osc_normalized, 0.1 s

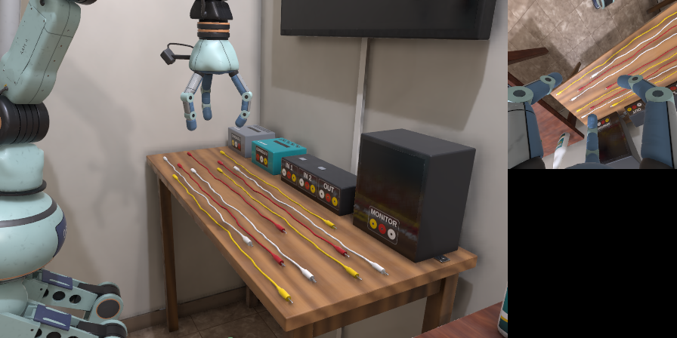R 365 -363 274, -1 2 -100, 87 49 0, 89, tips 0 -58 147, 43 25 147, -43 25 147. Base. Camera 146 -1141 436, 35 88 -31, 93 -36 1

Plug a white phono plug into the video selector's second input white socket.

[0.073, -0.049, -0.039, 0.024, 0.005, -0.250, 0.01, 0.000, 0.015, 0.000, -0.017, -0.010, -0.018, 0.017, -0.010, -0.018, 0.000, 0.000, 0.000]
